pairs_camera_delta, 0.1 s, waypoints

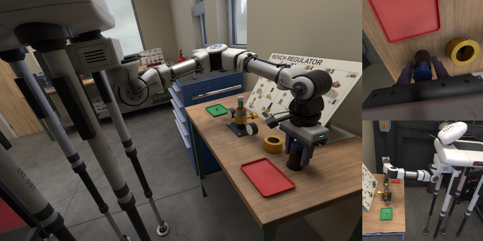R 354 108 514, 17 87 46, -21 -42 88, 49. Base. Camera 1282, -17 -87 -46

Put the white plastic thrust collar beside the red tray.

position x=-3 y=-16 z=-8 rotation rx=-0.2 ry=+0.1 rz=+0.0 | base forward=+0 left=+0 turn_left=+0.0
